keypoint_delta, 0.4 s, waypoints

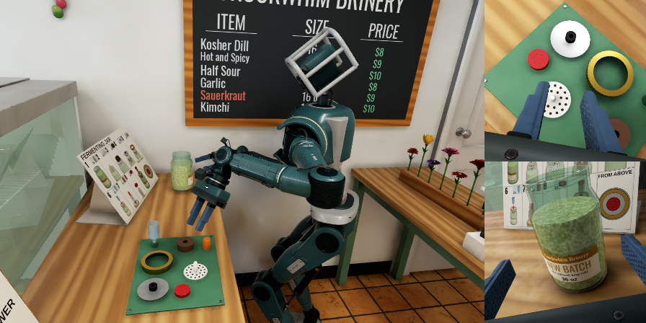R -164 546 1376, -88 15 -45, -45 0 89, 110. L -110 491 776, -40 82 -42, -66 6 75, 34. Base. Camera 1454, 2 36 93, 100 -5 0

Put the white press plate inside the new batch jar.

R500500500 L509517495503502500510507506 B500500500
